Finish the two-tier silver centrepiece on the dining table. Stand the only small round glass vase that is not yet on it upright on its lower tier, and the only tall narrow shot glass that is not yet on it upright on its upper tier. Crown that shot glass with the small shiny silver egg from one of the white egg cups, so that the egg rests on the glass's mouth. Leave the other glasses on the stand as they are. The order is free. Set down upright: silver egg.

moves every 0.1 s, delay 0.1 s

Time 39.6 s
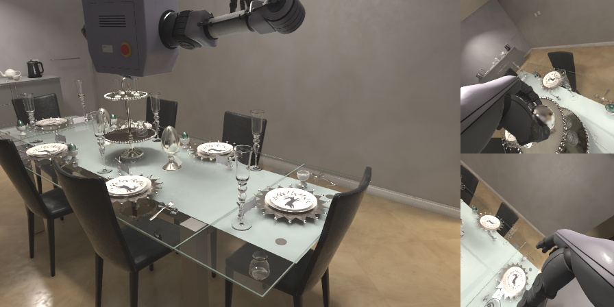C521 R503496580500600500547500588096t515488623i526605624m505606625r484606622l460602603e534491505 L363551765500600499552499415039t516482624i523428625m505428625r488457556l472460551e366549678

B478528535
B484521526
B490513516
hold
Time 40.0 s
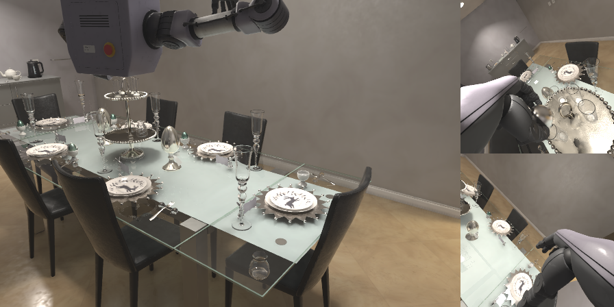C521 R491496585500600500540500591096t515488623i526605624m505606625r484606622l460602603e528491512 L337551758500600499558499419039t515482624i523428625m505428625r488457556l472460551e348549672

hold
hold
hold
hold
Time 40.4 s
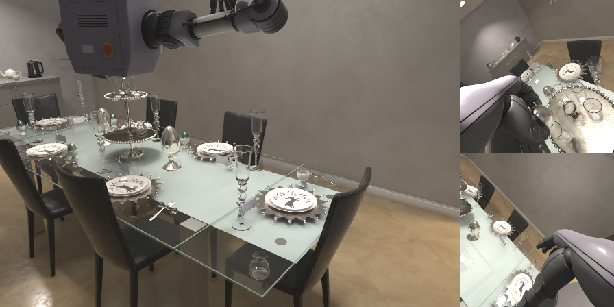C521 R491495585500600500540500592096t515488623i526605624m505606625r484606622l460602603e527491513 L336551758500600499559499419039t515482624i523428625m505428625r488457556l472460551e345549671

hold
L498512496500499500500
L496523492501499500500
L496529492
L498522497
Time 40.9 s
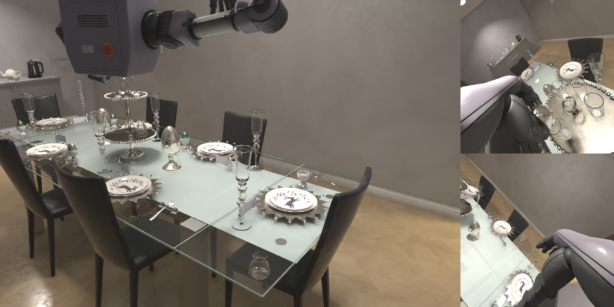C521 R491495585500600500540500592096t515488623i526605624m505606625r484606622l460602603e527491513 L335557756500600500560500420039t515482624i523428625m505428625r488457556l472460551e344552669

L500518499500499500500
L500514499
L500510500
L500507500
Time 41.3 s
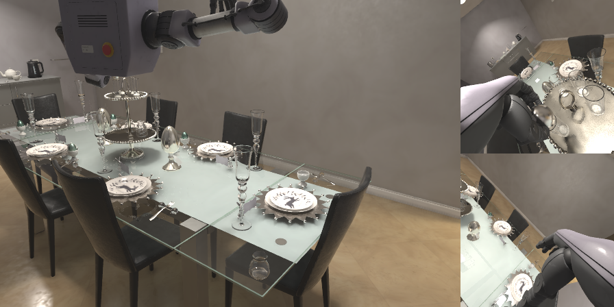C521 R491495585500600500540500592096t515488623i526605624m505606625r484606622l460602603e527491513 L334564755500600500560500420039t515482624i523428625m505428625r488457556l472460551e342557666

L500504500
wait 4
L501500500
hold
hold
hold
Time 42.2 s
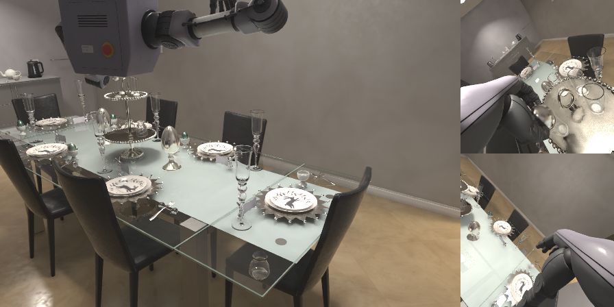C521 R491495585500600500540500592096t515488623i526605624m505606625r484606622l460602603e527491513 L334565755500600500560500420041t515484624i523427625m505428625r488457556l472460551e342558665

Lt501494499i500503499m500503499
Lt500501500i500501500m500501500
Li500499500m500499500
Li500499500
Lt500500499i500498500m500498500
Lt500501500
Lt500505500i500495500m500494500
Li501494500m500493500r500502504l500501504
